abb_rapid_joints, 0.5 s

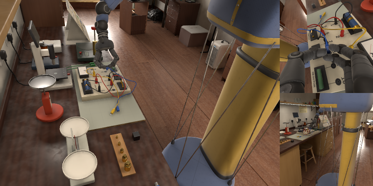R joints 61 62 -98 96 -37 26 139, 624 -291 848, -6 72 -69, 95 -18 -27, 0, tips 0 -10 159, 15 15 162, -15 0 157. Torso joints 892. Base. Camera 734 730 1431, -24 -77 -59, -97 24 9
MoveAbsJ [61.5,62.3,-98.5,96.0,-37.1,25.5,138.6], vmax, fine, tool0;
g_MoveTo 0.0;
Set_thumb [0.0,-10.5,159.2];
Set_index [15.2,15.2,162.2];
Set_middle [-15.2,0.3,157.1];
Set_torso [891.9];
Set_base [0.0,0.0,0.0];

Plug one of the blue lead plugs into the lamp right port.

MoveAbsJ [59.8,62.2,-98.4,95.4,-34.4,26.1,138.6], vmax, fine, tool0;
Set_thumb [0.0,-3.5,155.4];
Set_index [15.2,0.3,153.5];
Set_middle [-15.2,0.4,156.3];
Set_torso [890.9];
Set_base [0.0,-0.1,0.0];
